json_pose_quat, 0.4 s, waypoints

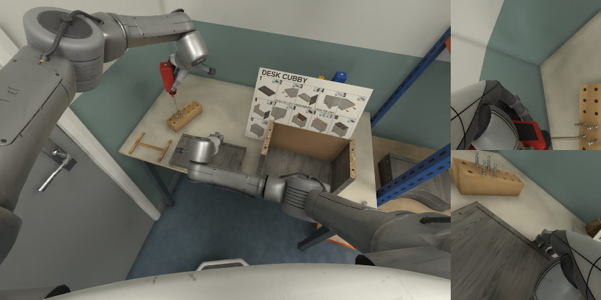R 610 18 807, -2 1 -100, 94 -35 -2, 104, tips 6 -37 116, 25 137 118, 6 137 118, -12 136 114. L 808 136 1039, -7 50 -86, -99 -12 2, 35, tips 14 -24 134, 24 -75 135, 6 -76 135, -11 -76 131. Base. Head -5 56. Camera 128 -6 1568, 55 -5 -83, -9 -100 0
{"right": {"position": [0.610, 0.018, 0.807], "rotation": [0.010, -0.821, -0.571, 0.006], "gripper": 0.104, "thumb": [0.006, -0.037, 0.116], "index": [0.025, 0.137, 0.118], "middle": [0.006, 0.137, 0.118], "ring": [-0.012, 0.136, 0.114]}, "left": {"position": [0.808, 0.136, 1.039], "rotation": [0.167, -0.719, 0.644, 0.200], "gripper": 0.035, "thumb": [0.014, -0.024, 0.134], "index": [0.024, -0.075, 0.135], "middle": [0.006, -0.076, 0.135], "ring": [-0.011, -0.076, 0.131]}, "base": [0.000, 0.000, 0.000], "head": [-0.089, 0.976]}

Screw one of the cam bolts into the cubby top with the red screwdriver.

{"right": {"position": [0.609, 0.017, 0.804], "rotation": [0.007, -0.821, -0.570, 0.004], "thumb": [0.005, -0.032, 0.120], "index": [0.025, 0.135, 0.119], "middle": [0.007, 0.136, 0.118], "ring": [-0.012, 0.136, 0.115]}, "left": {"position": [0.796, 0.151, 1.021], "rotation": [0.152, -0.732, 0.643, 0.166], "gripper": 0.020, "thumb": [0.019, -0.083, 0.102], "index": [0.021, -0.040, 0.120], "middle": [0.005, -0.056, 0.128], "ring": [-0.011, -0.067, 0.129]}}
